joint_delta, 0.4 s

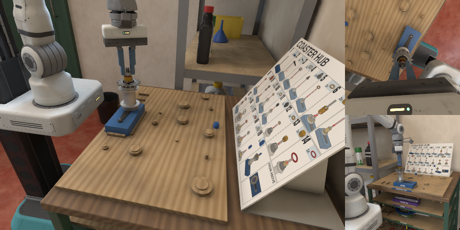R joints 17 -2 122 0 60 -137, 405 -106 1027, 0 0 -100, -87 -49 0, 17. Torso joints 431. Camera 618 -668 1241, -11 84 -52, 99 16 4

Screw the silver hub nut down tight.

R500500500500500567493
